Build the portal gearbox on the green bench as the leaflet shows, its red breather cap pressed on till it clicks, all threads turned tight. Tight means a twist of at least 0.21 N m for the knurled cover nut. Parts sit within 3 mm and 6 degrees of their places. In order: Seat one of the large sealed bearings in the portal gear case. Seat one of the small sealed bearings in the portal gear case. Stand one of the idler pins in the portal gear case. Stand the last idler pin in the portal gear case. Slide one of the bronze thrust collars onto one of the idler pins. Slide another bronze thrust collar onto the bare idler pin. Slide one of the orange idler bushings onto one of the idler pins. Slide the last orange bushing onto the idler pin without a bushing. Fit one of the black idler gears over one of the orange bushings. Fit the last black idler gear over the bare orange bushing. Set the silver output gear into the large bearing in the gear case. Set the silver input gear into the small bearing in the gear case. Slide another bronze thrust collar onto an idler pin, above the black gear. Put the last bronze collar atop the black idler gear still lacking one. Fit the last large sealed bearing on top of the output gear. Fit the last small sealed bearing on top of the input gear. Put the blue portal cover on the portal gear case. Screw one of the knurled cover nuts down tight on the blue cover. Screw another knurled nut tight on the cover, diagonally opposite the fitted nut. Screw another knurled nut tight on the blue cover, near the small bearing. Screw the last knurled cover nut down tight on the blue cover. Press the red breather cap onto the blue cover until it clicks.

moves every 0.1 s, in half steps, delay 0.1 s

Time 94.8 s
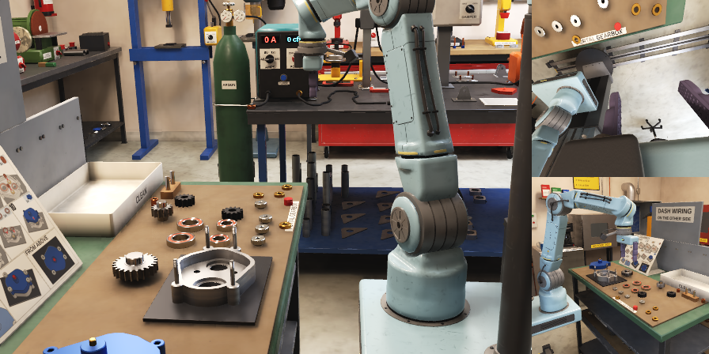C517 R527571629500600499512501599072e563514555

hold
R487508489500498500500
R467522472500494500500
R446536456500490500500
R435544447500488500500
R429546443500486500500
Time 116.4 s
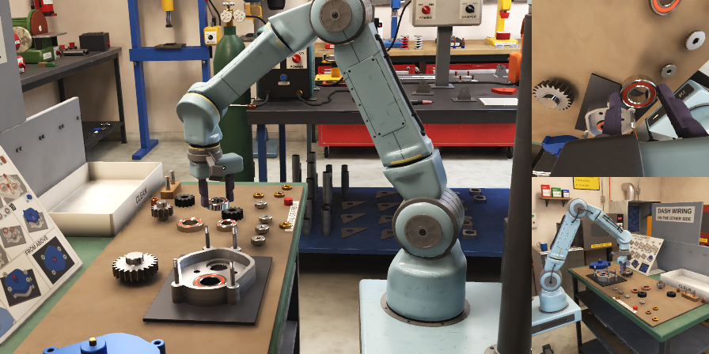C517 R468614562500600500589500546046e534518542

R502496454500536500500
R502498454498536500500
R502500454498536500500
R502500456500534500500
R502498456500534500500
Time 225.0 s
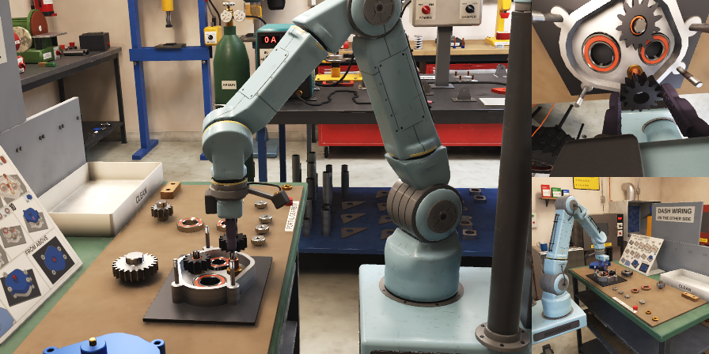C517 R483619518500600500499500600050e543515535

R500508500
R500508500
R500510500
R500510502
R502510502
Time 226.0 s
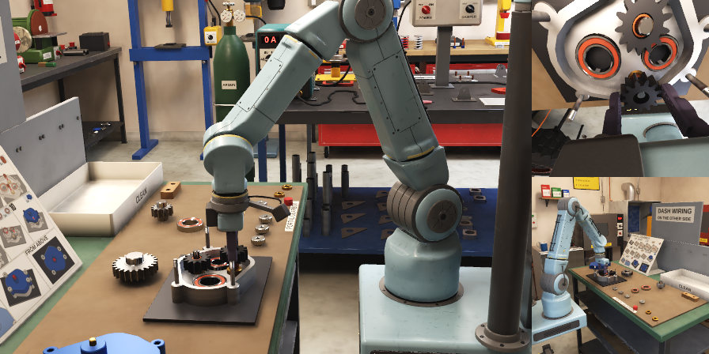C517 R483624518500600500499500600050e539517534

R500510500
R500510500
R500510500
R500510500
R500508500
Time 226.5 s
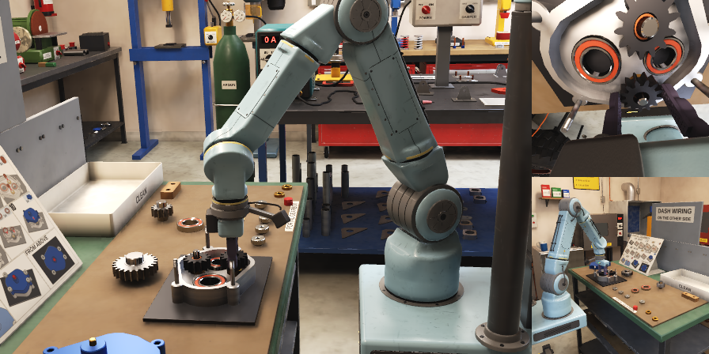C517 R483628518500600500499500600050e537518533

R500508500
R500508500
hold
R500498500
hold
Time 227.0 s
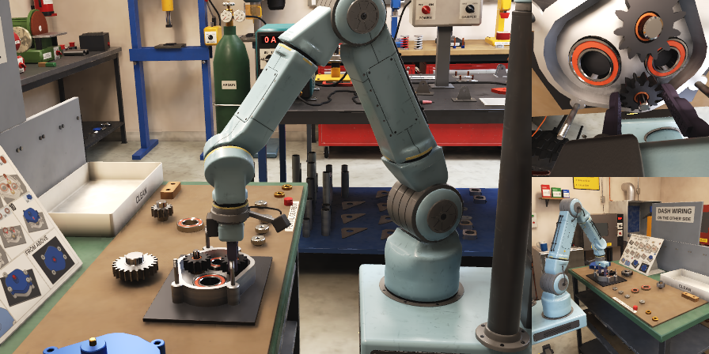C517 R483629518500600501499499600050e537518533

hold
hold
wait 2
R500500502500500500510
R500500502500500500503
hold
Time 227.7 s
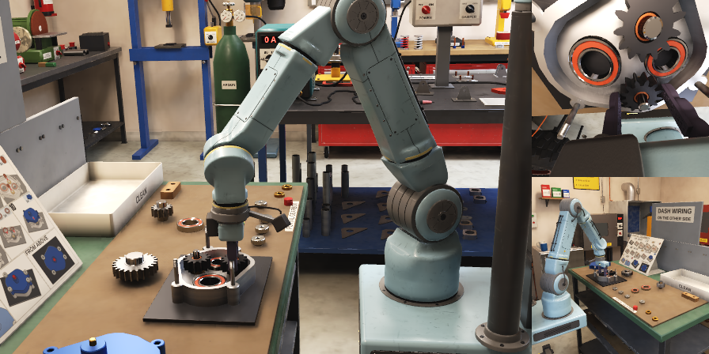C517 R483629518500600500499500600057e537518533

hold
hold
hold
hold
R500492498
R500482498
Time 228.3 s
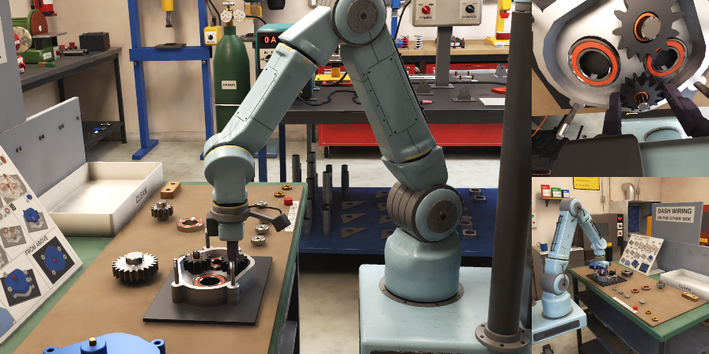C517 R483628518500600500499500600053e537518533

R502460498
R500438500
R500428500
R500426500
R500428500
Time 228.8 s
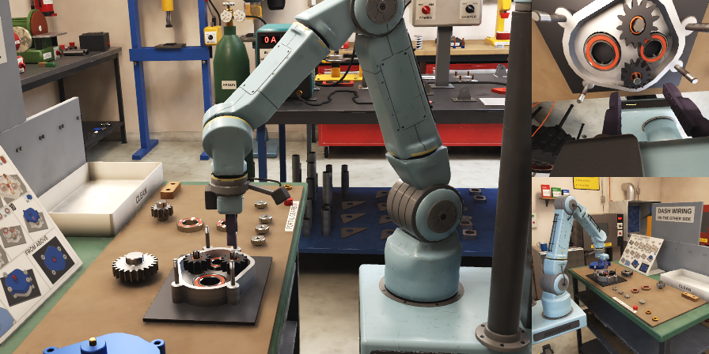C517 R483612518500600500499500600053e547514537

R502426500
R500428500
R500428500
R496430500
R490434502
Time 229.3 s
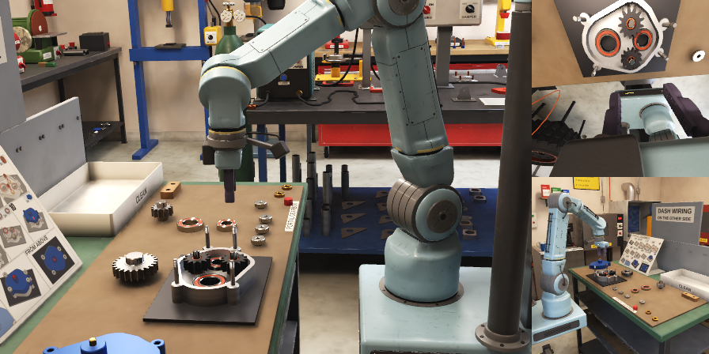C517 R482592518500600500499500600053e556512540

R464462506
R434494509500502500493
R418530510
R416552512500504500500
R413562514
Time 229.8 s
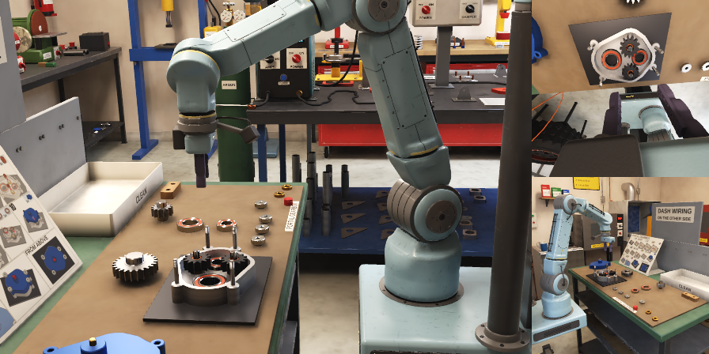C517 R466592520500600500501500600046e541516537

R413564514500504500500
R412562512
R414562512
R418562512500504502500
R430560509
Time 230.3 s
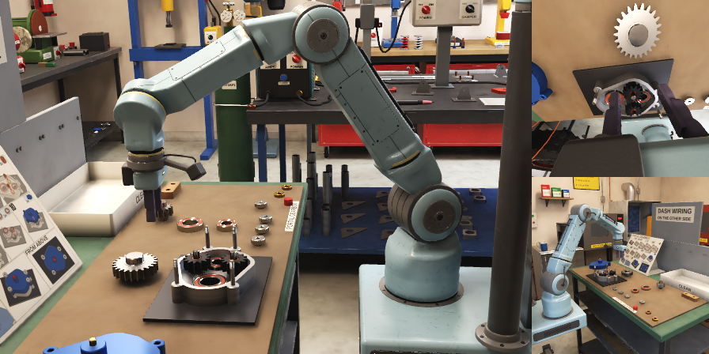C517 R442609524500600501504499600046e518528534

R458558506
R482554503
R496540500
R500522500
R502510500
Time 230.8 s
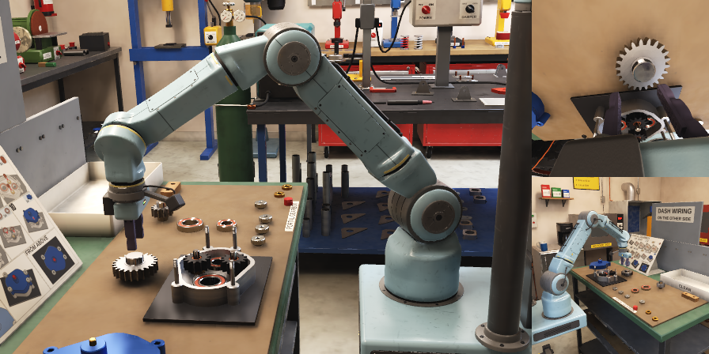C517 R437621525500600500505500600046e510534533

hold
hold
hold
R494506510
R489512521
R487516521
